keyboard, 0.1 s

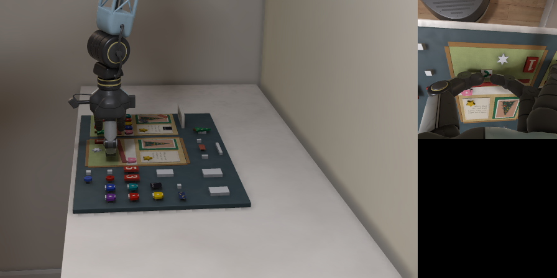R -240 663 1705, -1 100 8, -14 -8 99, 11, tips 0 -19 158, 30 125 157, 0 15 160, -30 123 159. Camera 1542, 1 34 94, 100 -3 0

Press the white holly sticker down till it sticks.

> x8 thumb 0 2 0 middle 0 -1 0
